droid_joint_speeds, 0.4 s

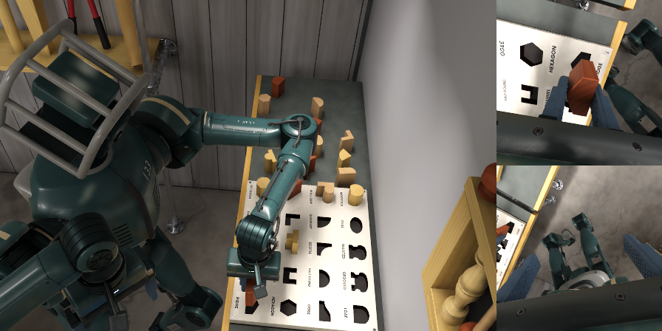R joints 149 54 -102 114 -43 108 -95, 290 -218 367, 0 0 -100, -35 -94 0, 110. L joints 92 27 -89 111 92 -91 19, 385 57 112, 0 0 -100, -91 -42 0, 29. Torso joints 347. Base. Camera 649 -426 1124, -34 58 -74, 86 51 1

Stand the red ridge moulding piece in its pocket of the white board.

[0.00, 0.00, 0.00, 0.00, 0.00, 0.00, 0.00, 0.00, -0.11, 0.00, -0.08, 0.01, -0.14, 0.08, 0.01, 0.86, 0.000, 0.000, 0.000, 0.000]
